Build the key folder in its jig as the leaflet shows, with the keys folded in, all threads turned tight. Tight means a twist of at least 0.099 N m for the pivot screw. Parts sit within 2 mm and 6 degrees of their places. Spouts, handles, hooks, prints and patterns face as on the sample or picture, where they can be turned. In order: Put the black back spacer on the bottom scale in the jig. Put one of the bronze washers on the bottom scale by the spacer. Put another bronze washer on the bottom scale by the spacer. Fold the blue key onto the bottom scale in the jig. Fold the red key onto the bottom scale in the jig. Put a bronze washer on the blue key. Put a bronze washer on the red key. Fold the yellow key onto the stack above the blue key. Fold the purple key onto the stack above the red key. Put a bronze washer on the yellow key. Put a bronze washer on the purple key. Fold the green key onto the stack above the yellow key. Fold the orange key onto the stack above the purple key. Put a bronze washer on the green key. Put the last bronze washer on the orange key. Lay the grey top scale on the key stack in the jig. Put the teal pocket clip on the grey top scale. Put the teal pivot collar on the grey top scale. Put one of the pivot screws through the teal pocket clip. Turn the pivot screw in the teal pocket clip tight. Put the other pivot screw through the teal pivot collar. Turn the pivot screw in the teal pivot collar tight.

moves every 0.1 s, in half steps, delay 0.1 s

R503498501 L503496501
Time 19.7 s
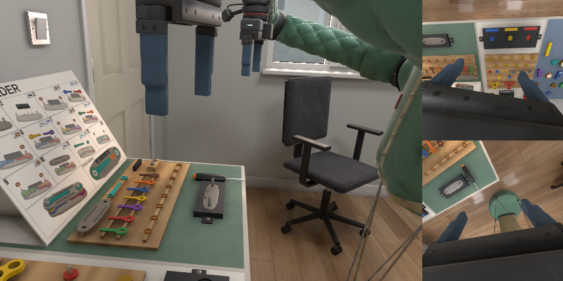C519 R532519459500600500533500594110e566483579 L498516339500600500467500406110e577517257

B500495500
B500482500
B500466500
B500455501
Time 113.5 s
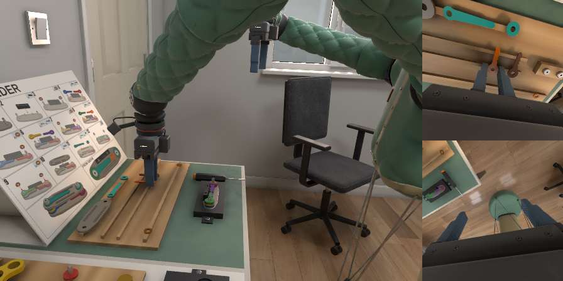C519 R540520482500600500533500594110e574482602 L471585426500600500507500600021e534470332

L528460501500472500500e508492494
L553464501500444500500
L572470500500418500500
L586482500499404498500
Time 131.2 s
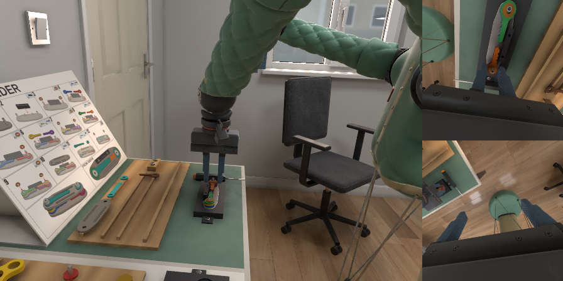C519 R540520482500600500533500594110e574482602 L510584426500600500400500508023e544457327

L503492501
L503482501
L499474498
L493476495
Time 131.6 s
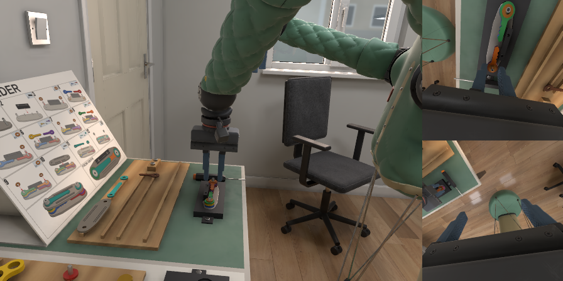C519 R540520482500600500533500594110e574482602 L509581425500600500400500508023e546456326

L478482484
L451484467
L425486452500500500518
L413490442
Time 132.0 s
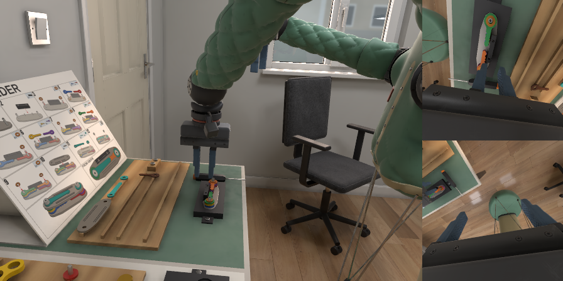C519 R540519482500600500533500594110e574482601 L499578419500600500400500508023e549458321

L407492440
L407494440
L406496439
L406498437
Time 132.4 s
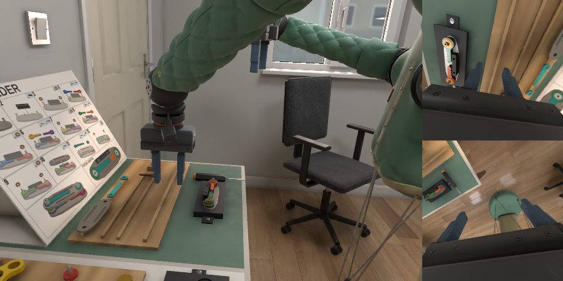C519 R540520482500600500533500594110e574482602 L479577406500600500400500508041e549463317

L404498438
L406500439
L411502443
L421506449
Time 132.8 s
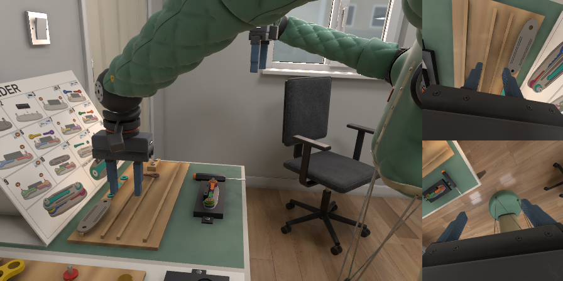C519 R540520482500600500533500594110e574482602 L459578393501600500400501508041e546468318

L438508460
L465508478
L489506492
L500500500
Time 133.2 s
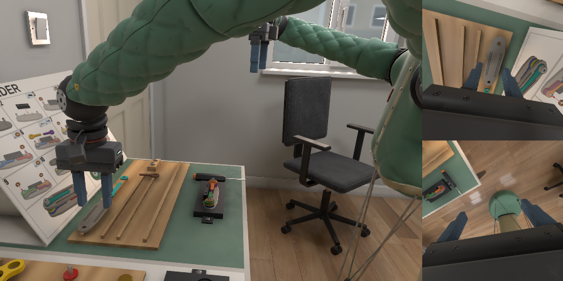C519 R540520482500600500533500594110e574482602 L450581387500600500400500508041e543470319

hold
L503496501
L503498501500498500500
hold
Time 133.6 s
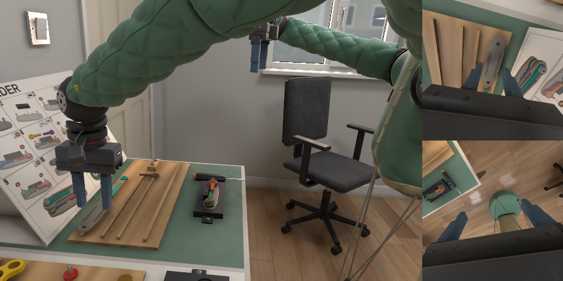C519 R540519482500600500533500594110e574482602 L450581387500600500400500507041e543470320

L503496501
L503496501
L503502501
L503510501
L504516503
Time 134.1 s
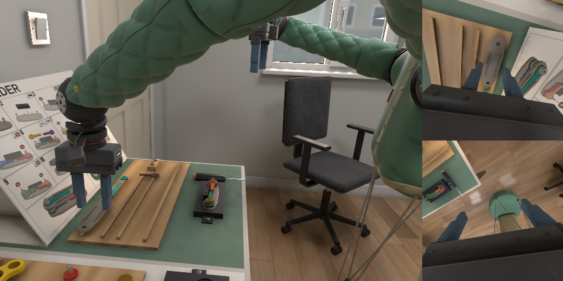C519 R540519482500600500533500594110e574482602 L450582387500600500400500507041e543471320

L504516503
L503512501
L503504501
L503500501
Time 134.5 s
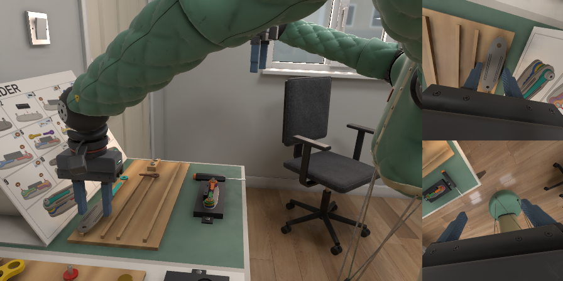C519 R540520482500600500533500594110e574482602 L450586387500600500400500507041e542472320

hold
L503496501500500500460
hold
hold
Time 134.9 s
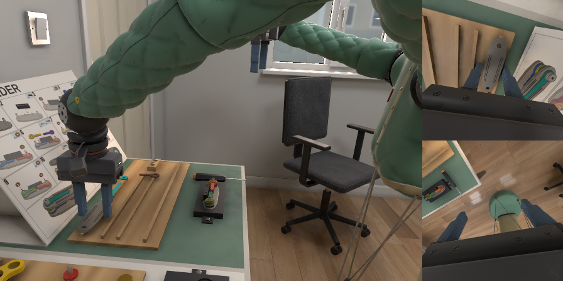C519 R540519482500600500533500594110e574482602 L450586387500600500400500507033e542472321

hold
L503492501
L503484501
L505476502
L514468504
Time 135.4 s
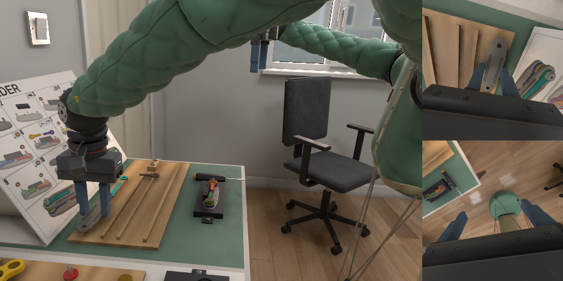C519 R540520482500600500533500594110e574482602 L450585387500600500400500507033e542471320

L529466512
L555468523
L577472534
L589478539
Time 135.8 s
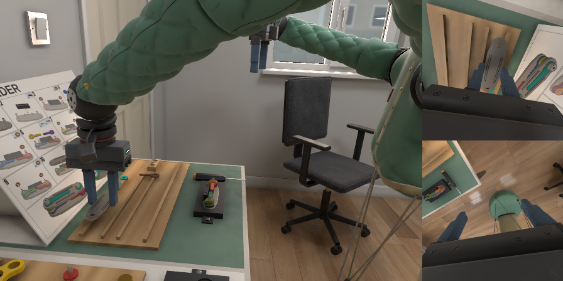C519 R540520482500600500533500594110e574482602 L457579391500600500400500507033e547468316

L598486543
L600490544
L600496544
L600498544
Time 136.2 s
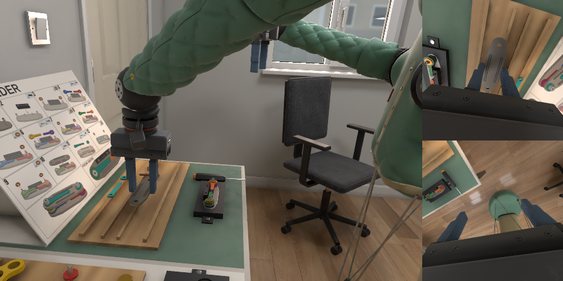C519 R540519482500600500533500594110e574482602 L477577400500600500400500507033e553466313

L600500544
L598500543
L594502541
L583504537
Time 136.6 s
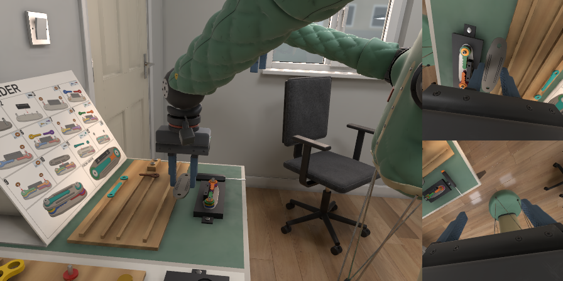C519 R540520482500600500533500594110e574483602 L498577409500600500400500507033e555463312

L562508528
L538508516
L517506507
L506502503
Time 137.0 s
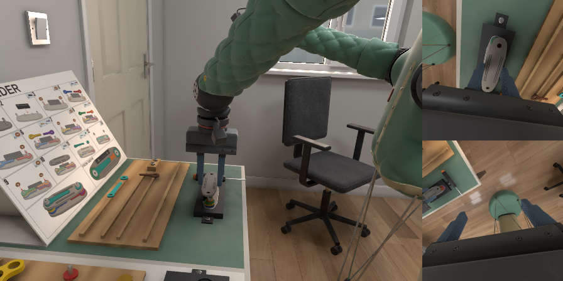C519 R540520482500600500533500594110e574483602 L508580413500600500400500507033e554462313

hold
L503496501
hold
hold
L502498499
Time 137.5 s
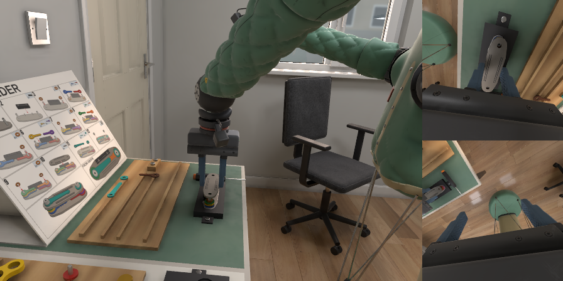C519 R540519482500600500533500594110e574483602 L509580414500600500400500507033e554462313

L502500499
L503500501
L503502501
L503502501
